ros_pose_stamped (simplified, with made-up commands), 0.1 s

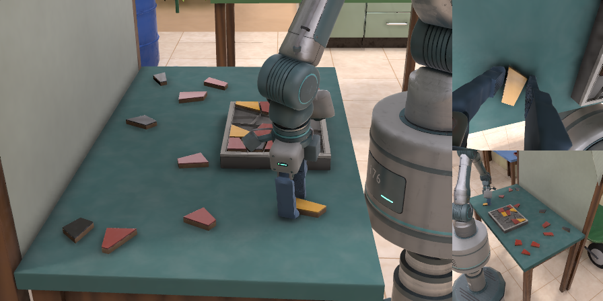R 435 124 20, -17 -19 -97, -64 -73 25, 42. Base. Camera 870 1006 604, -29 -85 -45, -94 33 -2
pose: {position: {x: 0.4347, y: 0.1236, z: 0.0204}, orientation: {x: 0.929, y: -0.349, z: -0.047, w: 0.118}}
gripper: {position: 0.0420}
base: {forward: 0.0000, left: 0.0000, turn_left: 0.000}

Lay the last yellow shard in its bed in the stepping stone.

pose: {position: {x: 0.4345, y: 0.1235, z: 0.0209}, orientation: {x: 0.929, y: -0.349, z: -0.047, w: 0.118}}
gripper: {position: 0.0300}
base: {forward: 0.0002, left: 0.0000, turn_left: 0.000}
